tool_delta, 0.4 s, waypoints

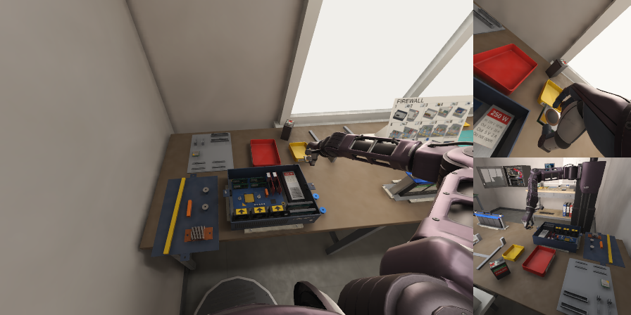R 308 526 464, 0 100 -1, 7 1 100, 21, tips 14 16 91, 14 60 92, 5 38 52, -9 36 47, -18 35 43. Base. Head -12 48. Camera 662, 0 74 67, 100 0 0

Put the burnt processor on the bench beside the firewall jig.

R471517580499500502485t500505498i501493498m500500501r500500500l500500500 B500500500
